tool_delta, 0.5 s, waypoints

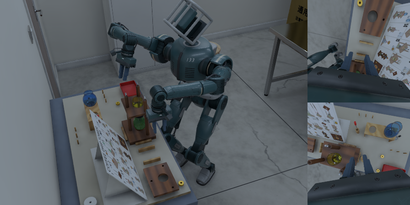R -212 934 1434, -26 93 -26, -70 1 72, 25. L -21 1024 1110, -1 100 0, -95 0 -31, 36. Base. Camera 1252, -3 61 79, 100 5 0

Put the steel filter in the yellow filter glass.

R483647503515482451500 L500500500 B500500500
